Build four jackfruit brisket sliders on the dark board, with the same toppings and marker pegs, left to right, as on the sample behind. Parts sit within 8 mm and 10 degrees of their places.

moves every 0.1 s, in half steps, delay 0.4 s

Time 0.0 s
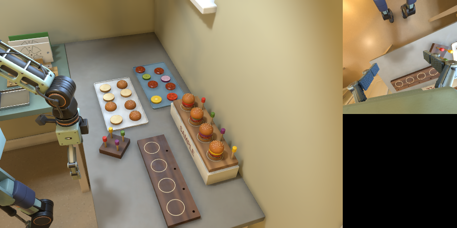C543 R433700401499600499483500599138e358583404

hold
B501502500
B504505500
B507511500
B511517500
B514522500
B518526499
B520529499
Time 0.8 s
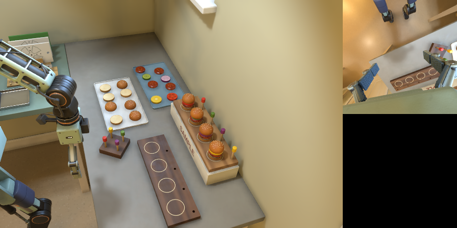C543 R434700403499600500483500599138e359583405

B522532500
B523534500
B524536499
B524537499
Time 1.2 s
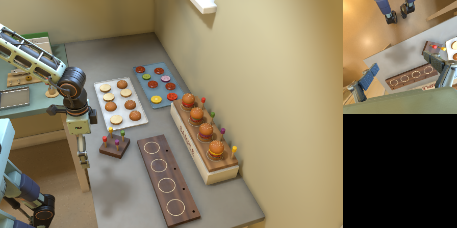C543 R439700414499600500483500599138e363583415

B523536500
B523534500
B522532500
B520529499
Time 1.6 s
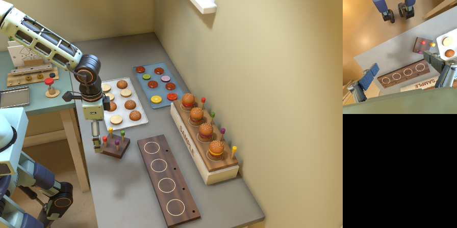C543 R447700433499600499484501599138e372583435

B517526499
B514522500
B511517500
B507511500
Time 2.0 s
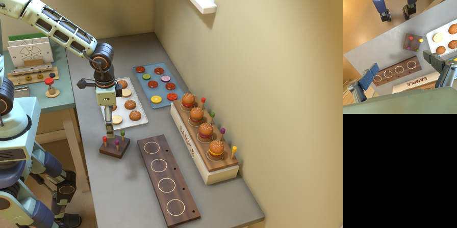C543 R455700448499600499484501599138e379583451

B504505500
hold
hold
hold
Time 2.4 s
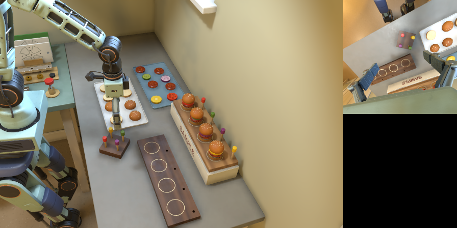C543 R458700456499600499484501599138e383583458

hold
hold
R496510512500500500460
R492522527500500500460
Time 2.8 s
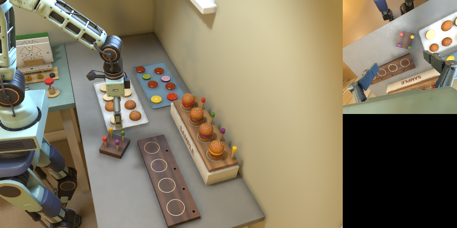C543 R458700456499600499484501599138e383583459

R487538551500500500460
R485550567500500500460
R480558576500500500460
R479562582500500500470
R479562584502500498500
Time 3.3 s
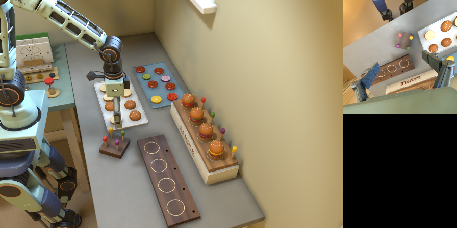C543 R457703461499600499484501599120e385583461

R479562584
R479562584
R477564582
R480566576
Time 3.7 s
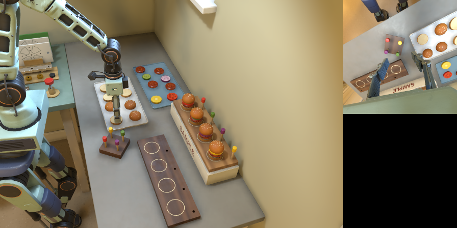C543 R453716478499600499484501599069e391585467

R483568570
R487562551
R492552531
R498530514
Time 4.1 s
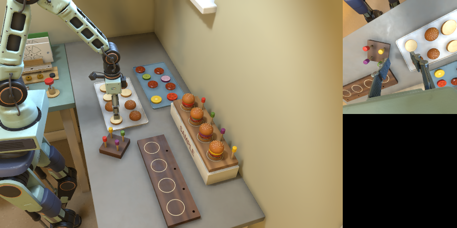C543 R449729493500600499484501599069e397589475

R499512504
hold
R500500498
hold
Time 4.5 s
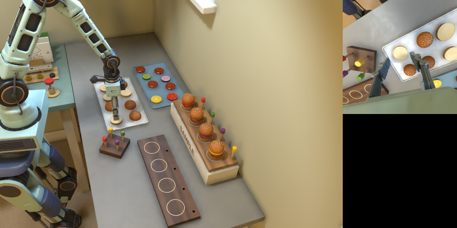C543 R446743505500600499484501599069e406597486

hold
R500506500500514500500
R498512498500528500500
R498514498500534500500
